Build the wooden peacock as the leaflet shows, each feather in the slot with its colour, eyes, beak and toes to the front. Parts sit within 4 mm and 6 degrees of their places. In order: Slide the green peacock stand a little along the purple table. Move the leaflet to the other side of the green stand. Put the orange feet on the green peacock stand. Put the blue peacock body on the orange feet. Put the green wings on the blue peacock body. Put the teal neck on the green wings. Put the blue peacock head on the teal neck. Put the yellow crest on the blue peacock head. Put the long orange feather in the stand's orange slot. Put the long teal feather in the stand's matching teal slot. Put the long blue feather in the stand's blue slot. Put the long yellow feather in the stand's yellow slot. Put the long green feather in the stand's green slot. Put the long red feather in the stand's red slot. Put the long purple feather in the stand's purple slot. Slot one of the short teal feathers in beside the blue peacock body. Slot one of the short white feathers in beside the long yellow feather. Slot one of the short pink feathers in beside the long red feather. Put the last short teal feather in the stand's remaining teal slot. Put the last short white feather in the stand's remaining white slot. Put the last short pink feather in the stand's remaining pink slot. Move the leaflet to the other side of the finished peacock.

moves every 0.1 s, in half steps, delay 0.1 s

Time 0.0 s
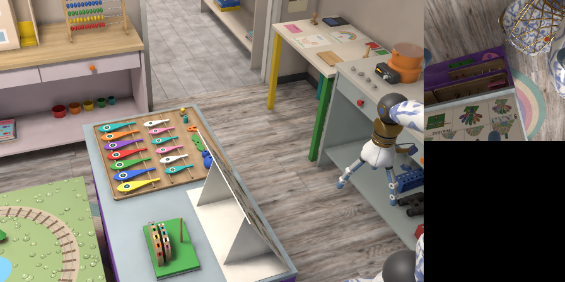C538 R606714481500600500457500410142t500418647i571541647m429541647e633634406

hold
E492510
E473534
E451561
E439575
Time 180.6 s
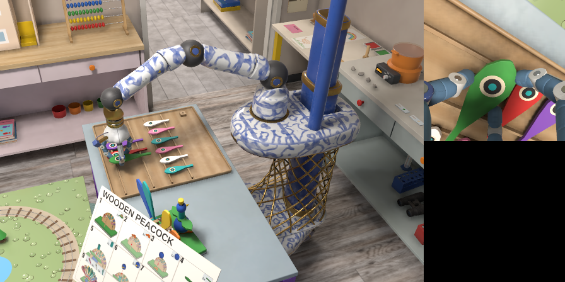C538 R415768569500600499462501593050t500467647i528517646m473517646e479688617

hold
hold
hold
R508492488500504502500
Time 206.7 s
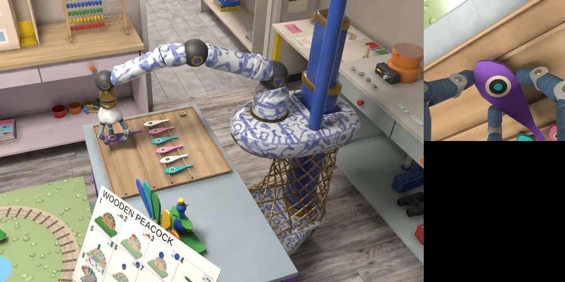C538 R405767593499600498559502580049t500468646i531518647m474516646e483683610

R510484480492450516500
R512482474490436522500
R512480474490428526500
R514480474492424530500e527444546
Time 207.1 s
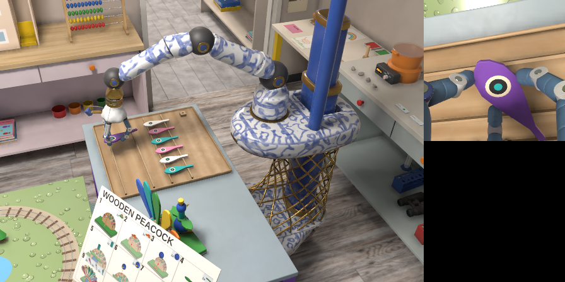C538 R407764588486598488517515598049t500468646i531517647m474516646e489671614

R514482474494422534500e523452552
R512482476496422536500
R512484478500424538500
R512488480504428540500
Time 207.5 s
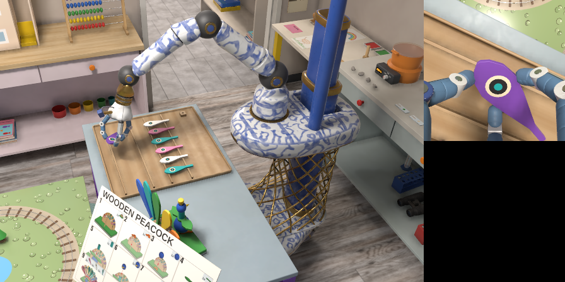C538 R409760582471592473456513589049t500468646i531517647m474516646e493662625

R510490480505428544500
R510490482507430546500
R510490484511432548500
R510492484515434552500
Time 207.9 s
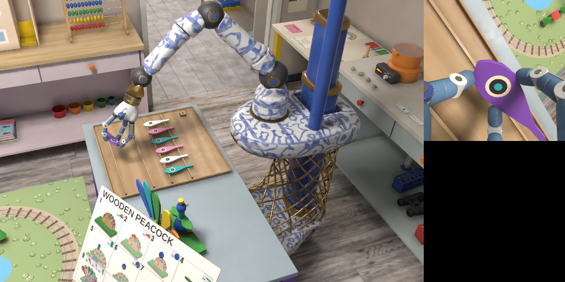C538 R411757578458581460417484554049t500468646i531517647m474516646e495659637

R510494486517436554500
R510494486521440554500
R510494484523444556500
R512496482525446558500
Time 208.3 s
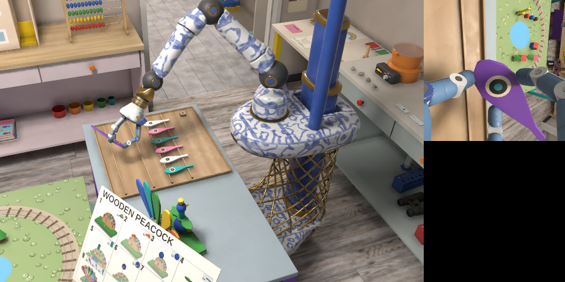C538 R413755574447568450418443509049t500468646i531517647m474516646e495660645

R512496484529448560500
R512498482531452562500
R512498480533456562500
R512496478537460562500
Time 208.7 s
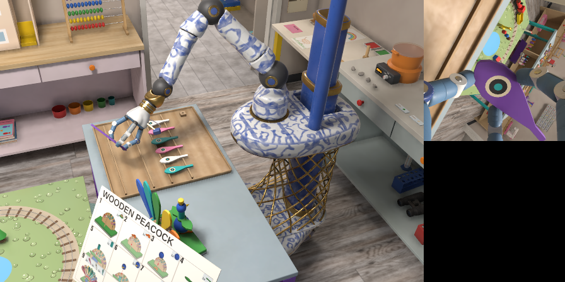C538 R416754570438553443458415467049t500468646i531517647m474516646e496659639

R514496476539464564500
R514496472541466565500
R514496470545470565500
R514496466547474565500
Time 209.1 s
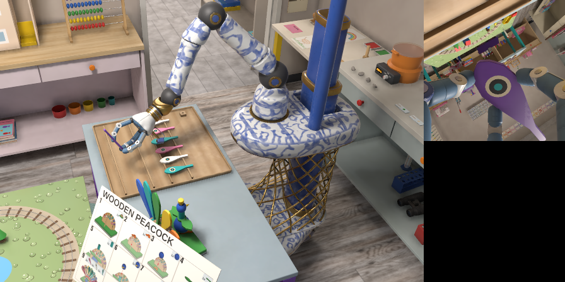C538 R419753564430539440512424436049t500468646i531517647m474516646e497658625

R516496460547476565500
R519496454549480567500
R521496450551482565500
R525496442553486565500
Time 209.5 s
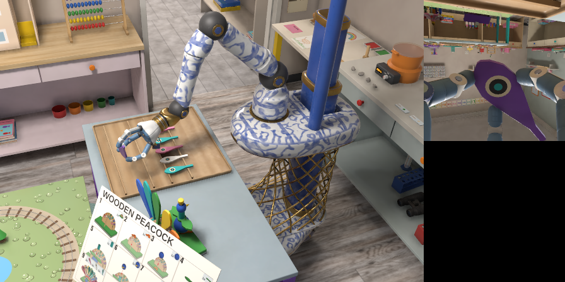C538 R422752554424526440552468421049t500468646i531517647m474516646e498661609

R525496436553488565500
R527496428555490563500
R529494420557494563500
R531494412557496563500
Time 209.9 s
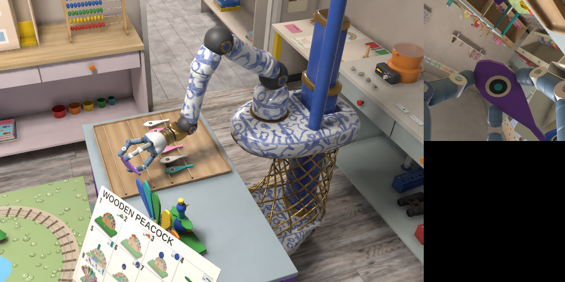C538 R428750539420513442559530425049t500468646i531517647m474516646e504667590

R531496408553498559500
R529496414547500549500
R527498426538502538500
R521502446524502526500e524524464
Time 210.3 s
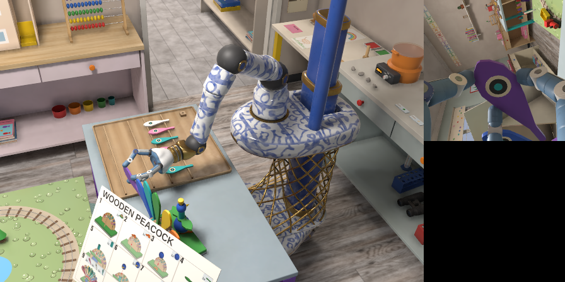C538 R434749521417503444540573445049t500468646i531517647m474516646e515674574

R514506466512500512500
R508506482504500504500
R506504490
Rt500504499i490494497m504500499
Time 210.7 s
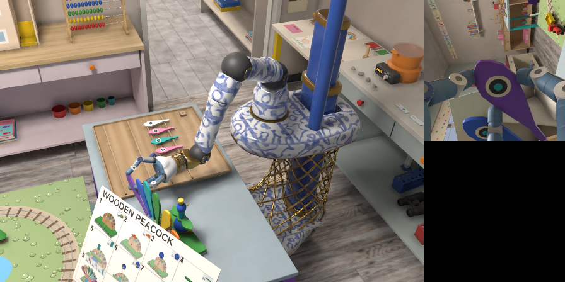C538 R437750516417501444535578449049t500468646i531517647m474516646e516676571

R502500500
hold
hold
hold
R500502498498500500500
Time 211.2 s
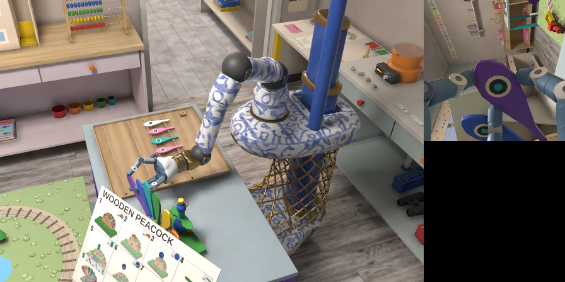C538 R437751516417501444535578449049t500468646i530518647m474516646e517676571

R502504496496500498500
R504504494
R506504494
R506504492
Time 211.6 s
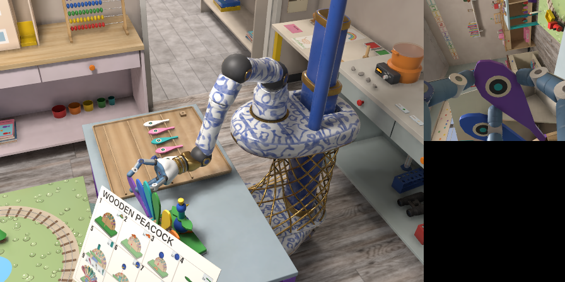C538 R438752514417501444536577447049t500468646i530518647m474516646e517677570

R504504492
R504504494
R504502494
hold
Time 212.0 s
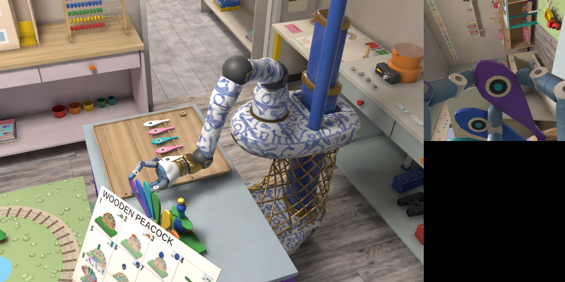C538 R439753513417501444536577447050t500468646i530518647m474516646e517678569

hold
hold
R504504494
R508508488
R510508486
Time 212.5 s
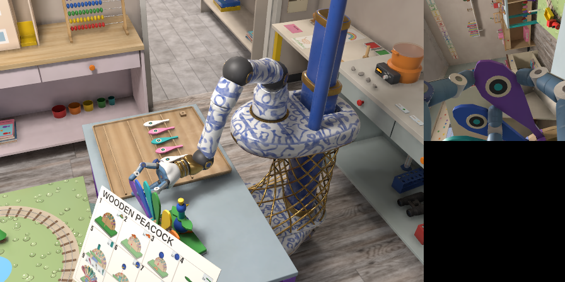C538 R440753511417501444536577447049t500468646i530518647m474516646e518679568

R510508486
R508508486
R506506488
R504502494
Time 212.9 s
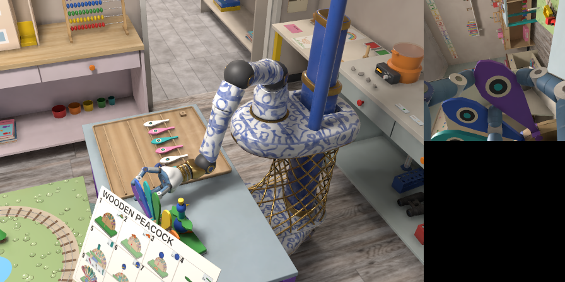C538 R441755508417501444536577447049t500468646i530518647m474516646e518681567

hold
hold
Rt500503500i493495498m503500500
Rt500501500i497498500m501500500
Rt500499500i501500500m499500500
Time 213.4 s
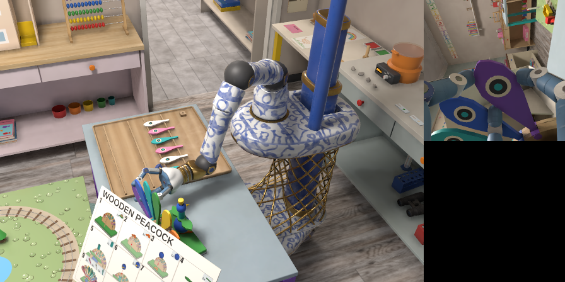C538 R442755508417501444536577447050t500468647i531518647m473516646e519681566

Ri501501500m499501500
Rt500498500i501501500m498501500
Rt500497500i502501500m498502500
Rm497502500
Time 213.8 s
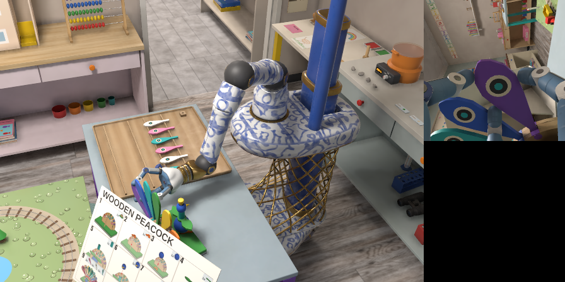C538 R442755508417501444536577447054t500466646i533519647m472517646e519681566

hold
R502500500
R506500504498500500500i499500500m498501500
R508498508496500498500m498501500
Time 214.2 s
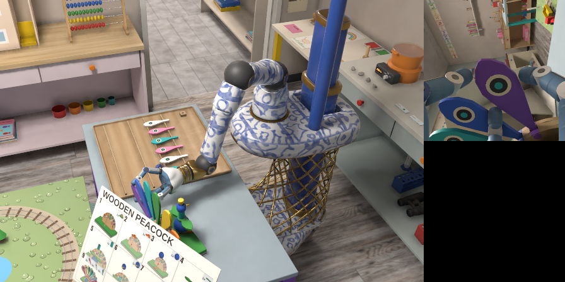C538 R442755509417500444536577447057t500464646i534520647m470518646e519681566

R514496516490500490500
R518494526480500478500m499500500
R518490538466500462500m499500501
R517488546457500449500t500499500i500499499m499500500
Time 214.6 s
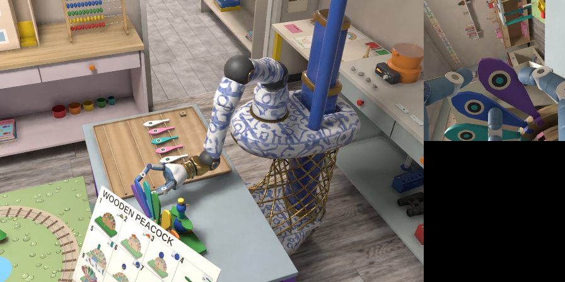C538 R446754514418506444548560436058t500464646i533520647m469519646e517675571

R513486552451502441500m499500500
R509484554447504437500t500499500m499500500e469442578
R505482556445506435500
R501482558447510435500
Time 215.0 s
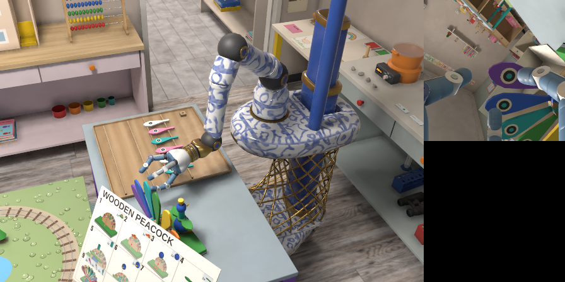C538 R448751526422520441561505421059t500463647i533519646m468519646e512662587

R499482558449512433500
R495482556451516433500
R493484558453520433500
R493484556455522433500
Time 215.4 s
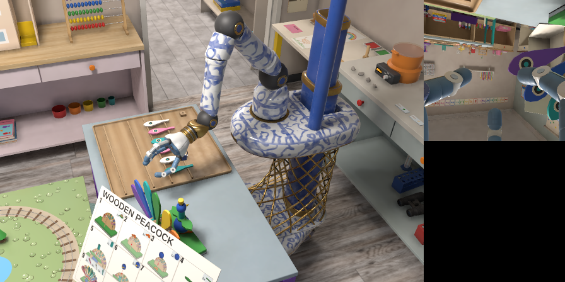C538 R448748538428535440539448424059t500463647i533519646m468519646e511652605

R491486556455524433500
R491488556457528433500
R491488554461532434500
R489490554463536434500e511482576
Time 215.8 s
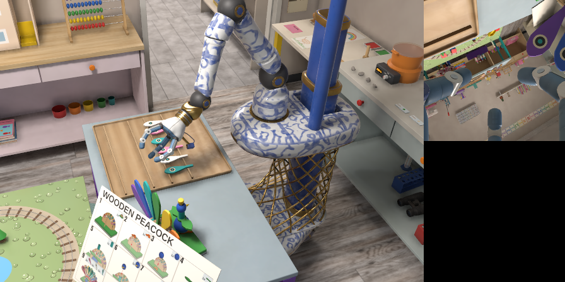C538 R447746550437550441489418443059t500463647i533519646m468519646e514646621

R489492554463538436500
R489494554465542436500
R493496550469546436500
R493498548471548438500
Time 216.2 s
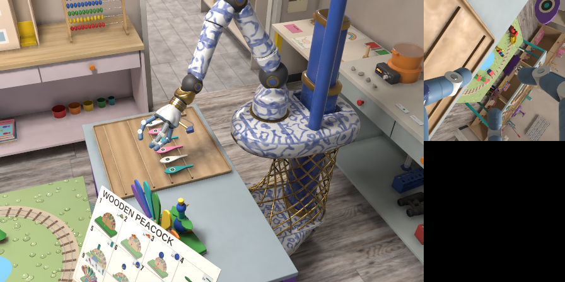C538 R445745562446564445436426477059t500463647i533519646m468519646e515644636

R493502548473552440500
R493504548475554442500
R495508546479556444500
R495510544481560444500
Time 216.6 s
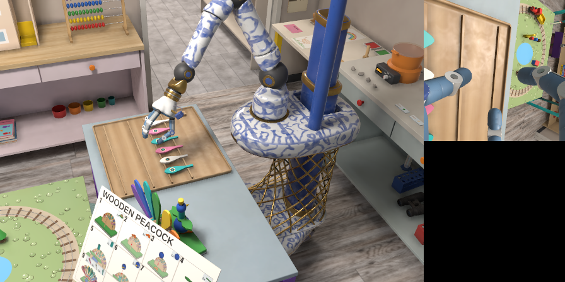C538 R444746573456576451410462521059t500463647i533519646m468519646e516644644

R497512542485564448500
R499514542489564450500
R502516540491566452500
R502520538491570454500
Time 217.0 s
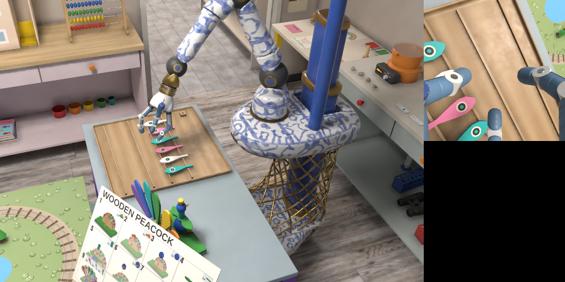C538 R444750582467586462425501566059t500463647i533519646m468519646e518642637

R502522536495572458500
R502522536498574460500
R502526534500574462500
R502528534502576464500
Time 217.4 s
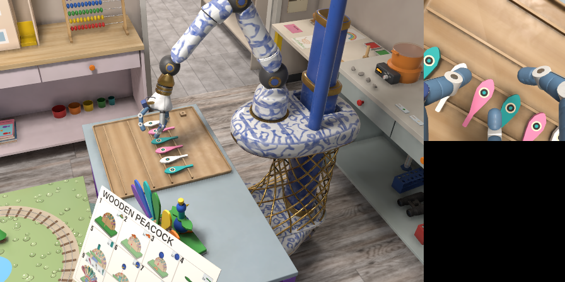C538 R445755590478594474474520594059t500463647i533519646m468519646e517643628

R502530534504578468500
R502532530506580470500e476518468
R500534530508580474500
R498536528510580476500
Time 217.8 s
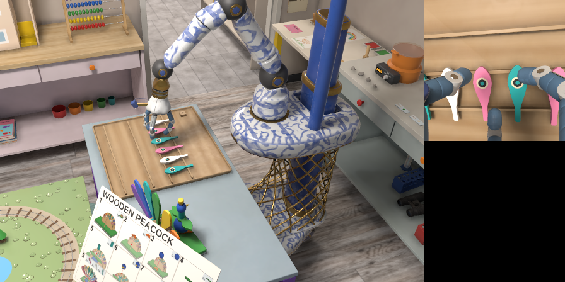C538 R445762597489599487536516592059t500463647i533519646m468519646e512647621

R500534524510574480500
R498530522510566484500
R498522518508550490500
R498514510506532494500
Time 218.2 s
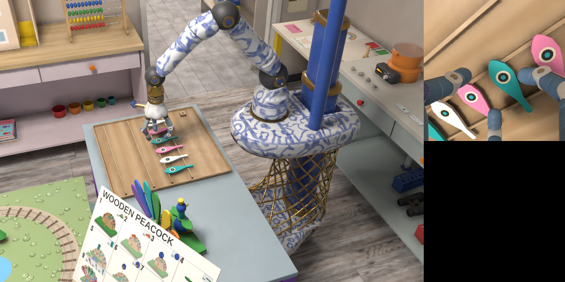C538 R445769602499600497577503564059t500463647i533519646m468519646e506652613

R500506506504516498500
R500502502
hold
hold
R500504500t500505500i496498500m504497500
